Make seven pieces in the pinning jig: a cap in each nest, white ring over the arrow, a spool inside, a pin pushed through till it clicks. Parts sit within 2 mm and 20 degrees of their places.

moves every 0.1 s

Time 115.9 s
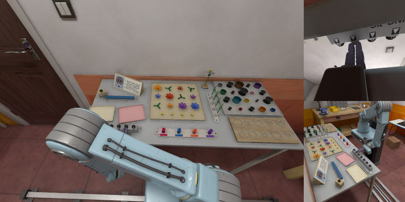C551 R465661334509517598400499509008e459571283

hold
R501500499
R501500498500499500500
R500498497500496500500
R499497496500494500500
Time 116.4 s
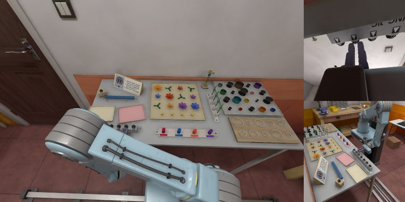C551 R466661333505517598400499505008e459571282

R499497497500495500500
hold
hold
R500500500500500500492
hold
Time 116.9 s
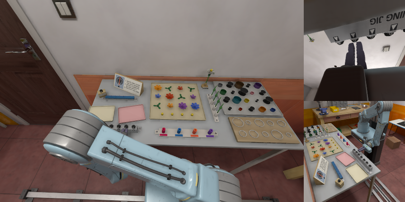C551 R466660333502517598400500502001e459570281

hold
hold
hold
R500500502
R500500503
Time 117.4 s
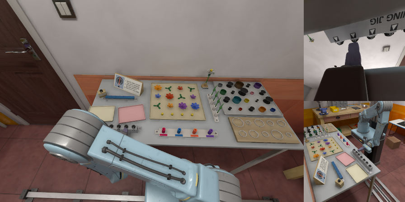C551 R466660333502517598400500502000e459570281

R500500505
R500500506
R501500507
R501501507
R500501507
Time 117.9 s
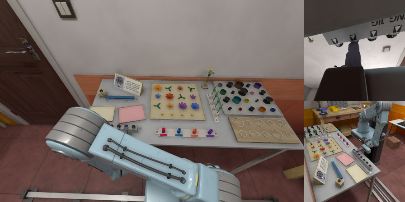C551 R466660336502517598400500502000e460570283

R500501506
hold
hold
R500501503
R500500500
R500498497
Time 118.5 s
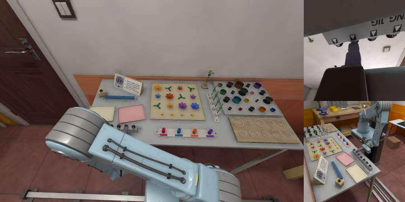C551 R466660335502517598400500502000e460570283

R500495495
R500489496500501501500
R499483500498502502509
R498480509494506506500
R497481520489512512500
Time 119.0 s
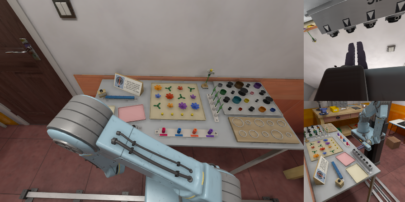C551 R465652337507524597401493509008e465561284

R495486532483518518500
R493490540478522523500
R492495544475525526500
R491499545475525527500
R491500546475526527500
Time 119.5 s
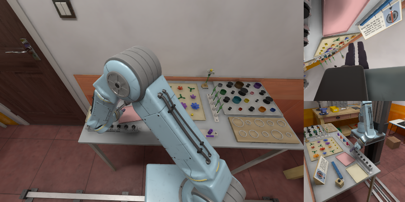C551 R461649359524568569426467558008e490547306

R491500546474526527500e545506550
R491503548473527529500e546516555
R492507549473528529500e545528557
R491512548473527528500
R492519543475525526500
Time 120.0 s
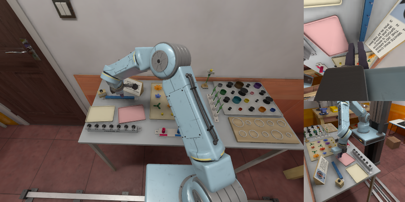C551 R456651383505597523477479595008e513558335

R494523535480520522500
R496526525485515516500
R497523513491509509500
R498517503496503503500
R499510499
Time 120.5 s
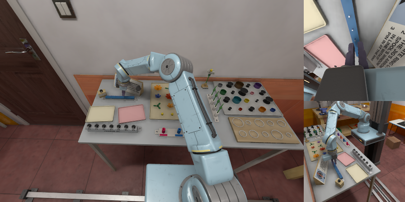C551 R454662395483599501503499600008e521577349

hold
hold
hold
R500501500
R500503500
R500504500
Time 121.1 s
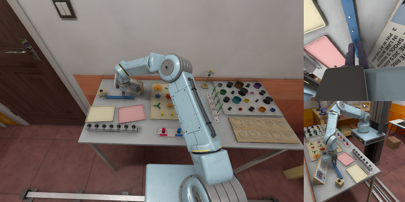C551 R454663395483599501503499600008e521578349

R500506500
R500506500
R500505501
R500503501500500500492
R500502501
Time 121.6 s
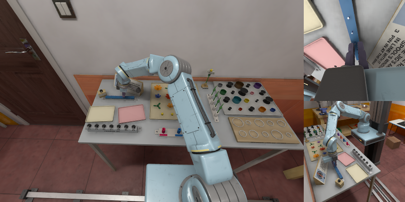C551 R454665395483599501503499600008e520579350

hold
hold
hold
hold
R500500500
R500496500
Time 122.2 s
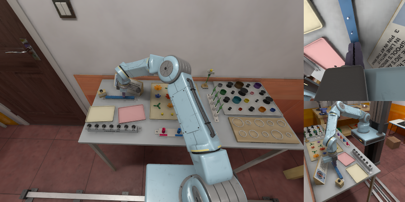C551 R454666395483599501503499600002e520579350

R500490500
R500482499
R500477496501498498500
R500474488506494493500
R500475478511489488500
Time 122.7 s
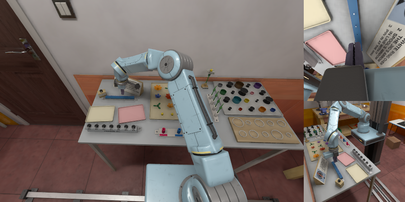C551 R454655391490599506497493600002e520572346

R500479465517482481500e475458465
R501486456522477475500e465458456
R500493452524475472500
R500497451524475472500
R500500451525475472500
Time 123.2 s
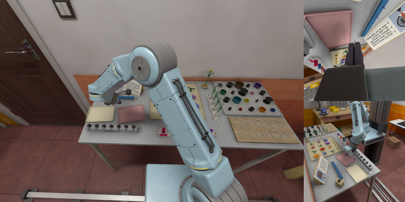C551 R455649368522585549447469579002e501552322

R501499453524476474500
R501500454524476474500
R500500454524476473500e456508452
R499502453524476473500
R500507455523477474500
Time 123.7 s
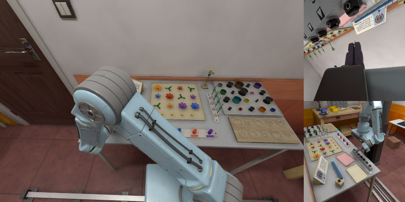C551 R455649343522542588407480532002e477552295

R500511457521478476500
R500514467516483482500
R501514480511490488500
R500512491505495494500
R500509497
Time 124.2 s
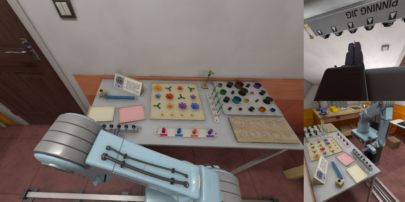C551 R455656330507517598400500508002e460566276

R501505500500500500500
R500502500
hold
hold
R500502500
R500505500
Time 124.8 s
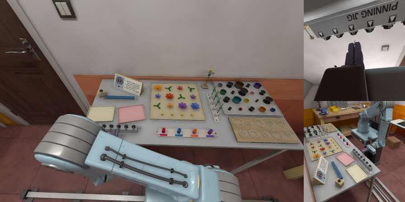C551 R455657330508517598400499508002e459568276

R500508500
R501509500499499500500
R501508500
R500505501
R499503502
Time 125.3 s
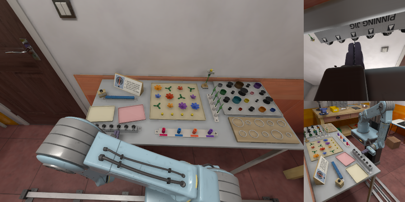C551 R455661330507518598400500507002e458571277

R500501503
R501500503
R500500503
R500500503
R500500503
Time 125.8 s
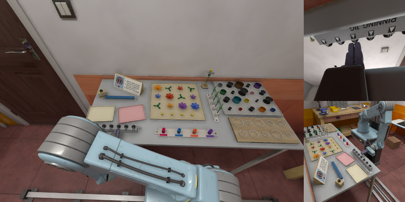C551 R455661332507518598400500507002e458571278

hold
hold
hold
R501500501
R501500503
R501500505
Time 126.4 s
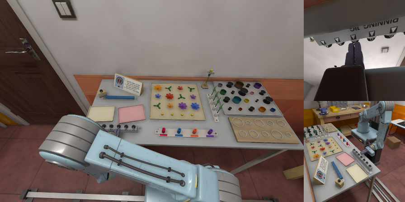C551 R455661333507518598400500507002e458571278

R501500505
R501500504
R501500503500500500510
R501500502500500500503
hold
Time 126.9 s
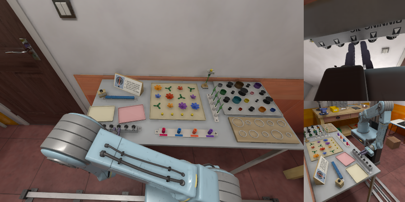C551 R456661335506518598400499507011e458571279

hold
R501500499
R501498497500498500500
R499497495500496500500
R499497496
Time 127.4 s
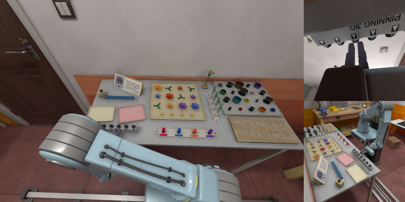C551 R456661333503518598400500503008e458570278

R499499499500499500500
hold
R500500500500499500492
hold
hold
